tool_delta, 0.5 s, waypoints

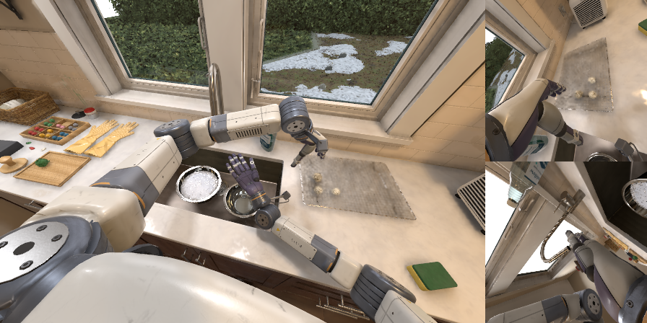R 13 420 401, -22 -88 41, -42 47 77, 29, tips 56 104 74, 27 143 97, 4 153 102, -17 142 101, -40 123 85. L 232 421 387, 1 100 1, -93 1 -37, 96, tips 15 12 123, 21 -105 124, 4 -106 125, -12 -107 122, -28 -102 104. Base. Head 22 48. Camera 1548, 0 74 67, 100 0 0

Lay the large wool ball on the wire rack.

R500500500500500500501t500500500i500500500m500500500r500503496l500500500 L501522480499501500500t500500500i500500500m500500500r500500500l500498499 B500500500
